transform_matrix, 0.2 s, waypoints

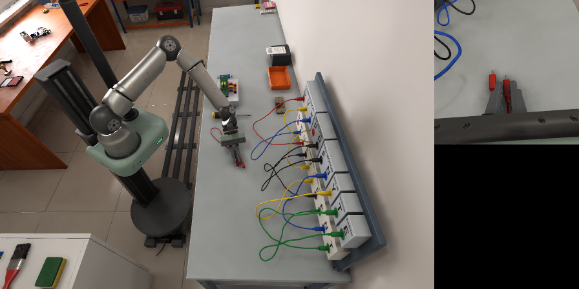R 489 223 819, 54 -61 -58, -75 -66 0, 11. Base. Camera 809 -284 1710, -39 48 -79, 84 53 -10
matrix: 0.380 -0.751 0.540 0.489 -0.432 -0.660 -0.614 0.223 0.818 0.000 -0.576 0.819; gripper: 0.011
base: 0.000 0.000 0.000

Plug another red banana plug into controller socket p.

matrix: 0.384 -0.753 0.534 0.489 -0.433 -0.658 -0.616 0.221 0.815 0.005 -0.579 0.816; gripper: 0.000
